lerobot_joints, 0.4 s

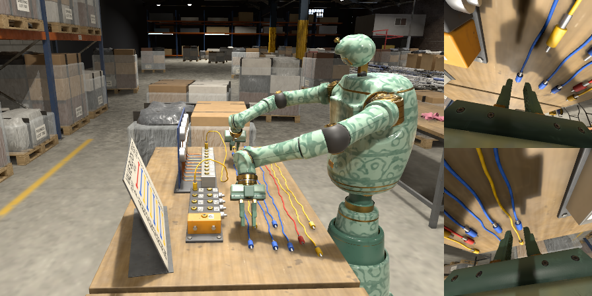R joints 82 41 -96 74 93 -112 -15, 547 -413 59, 1 -55 -83, 100 -1 1, 24. L joints 86 41 -102 67 94 -105 -23, 562 439 61, 0 54 -84, -100 -2 -1, 24. Torso joints 358. Base. Camera 688 1447 610, -4 -96 -28, -100 4 1
{"right_j1.pos": 82.0, "right_j2.pos": 41.5, "right_j3.pos": -96.3, "right_j4.pos": 73.9, "right_j5.pos": 93.1, "right_j6.pos": -112.3, "right_j7.pos": -14.7, "right_grip.pos": 22, "left_j1.pos": 85.5, "left_j2.pos": 41.1, "left_j3.pos": -101.5, "left_j4.pos": 67.4, "left_j5.pos": 93.9, "left_j6.pos": -104.6, "left_j7.pos": -22.7, "left_grip.pos": 22, "t1.pos": 358.2, "forward.pos": 0.0, "left.pos": 0.0, "turn_left.pos": 0.0}

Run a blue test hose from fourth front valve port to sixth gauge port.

{"right_j1.pos": 81.4, "right_j2.pos": 40.4, "right_j3.pos": -97.0, "right_j4.pos": 72.8, "right_j5.pos": 92.3, "right_j6.pos": -112.6, "right_j7.pos": -15.2, "right_grip.pos": 22, "left_j1.pos": 84.5, "left_j2.pos": 40.0, "left_j3.pos": -102.0, "left_j4.pos": 66.0, "left_j5.pos": 92.5, "left_j6.pos": -104.1, "left_j7.pos": -23.5, "left_grip.pos": 21, "t1.pos": 358.3, "forward.pos": -0.1, "left.pos": 0.0, "turn_left.pos": 0.0}
